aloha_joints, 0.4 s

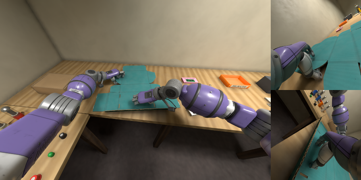R joints 76 44 -69 107 70 -47 -44, 488 -46 19, 37 4 -93, -3 100 4, 72, tips 12 4 124, 21 91 126, 4 92 125, -12 93 121. L joints 81 14 -27 27 102 -53 -87, 713 110 21, 32 -43 -85, -51 68 -53, 27, tips 18 -18 106, 16 -75 108, 6 -44 74, -10 -40 66. Torso joints 440. Base. Head 0 46. Camera 163 0 474, 69 0 -72, 0 -100 0
[1.414, 0.241, -0.474, 0.473, 1.776, -0.916, -1.515, 0.28, 0.018, -0.018, 0.106, 0.016, -0.075, 0.108, 0.006, -0.044, 0.074, -0.010, -0.040, 0.066, 1.334, 0.770, -1.205, 1.876, 1.224, -0.827, -0.760, 0.75, 0.012, 0.004, 0.124, 0.021, 0.091, 0.126, 0.004, 0.092, 0.125, -0.012, 0.093, 0.121, 0.440, 0.000, 0.000, 0.000, -0.001, 0.804]

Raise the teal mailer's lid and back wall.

[1.381, 0.261, -0.482, 0.545, 1.765, -0.904, -1.470, 0.28, 0.018, -0.018, 0.105, 0.016, -0.075, 0.107, 0.006, -0.044, 0.075, -0.010, -0.040, 0.067, 1.323, 0.777, -1.207, 1.885, 1.218, -0.821, -0.754, 0.76, 0.015, 0.003, 0.125, 0.021, 0.091, 0.126, 0.004, 0.091, 0.125, -0.012, 0.093, 0.121, 0.440, 0.003, 0.000, 0.000, 0.000, 0.804]
